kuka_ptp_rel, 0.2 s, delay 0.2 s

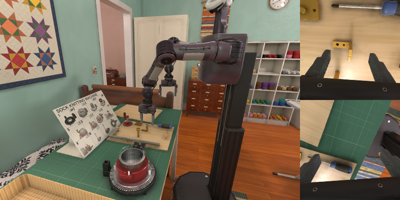R joints 111 49 -125 135 -67 -4 -109, 324 -182 217, 0 1 -100, -98 -17 0, 110. L joints 92 5 -131 80 -50 8 -120, 478 32 83, 0 0 -100, -95 30 0, 70. Torso joints 904. Base. Camera 422 987 560, 4 -95 -32, -100 -4 0

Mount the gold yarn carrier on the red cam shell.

L: PTP_REL {A1 0.00, A2 0.09, A3 -0.08, A4 -0.14, A5 0.06, A6 0.10, A7 -0.19}
